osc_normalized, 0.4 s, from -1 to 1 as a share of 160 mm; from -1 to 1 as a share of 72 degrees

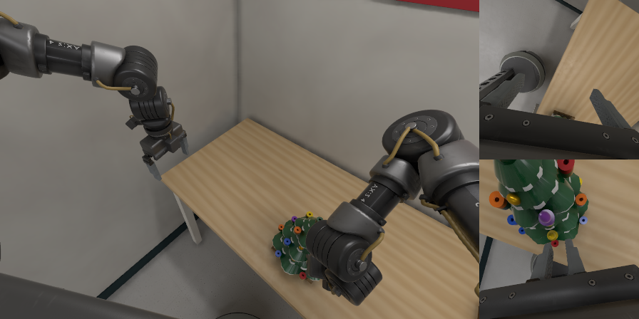R 341 -170 183, 34 0 -94, 1 -100 0, 22. L 501 302 337, 0 0 -100, 94 -34 0, 110. Base. Camera 127 18 814, 66 13 -74, 19 -98 0

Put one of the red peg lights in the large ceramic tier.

[0.139, -0.598, 0.114, -0.001, -0.001, -0.251, 0.60, 0.000, 0.000, 0.000, 0.000, 0.000, 0.000, -1.00, 0.000, 0.000, 0.000]
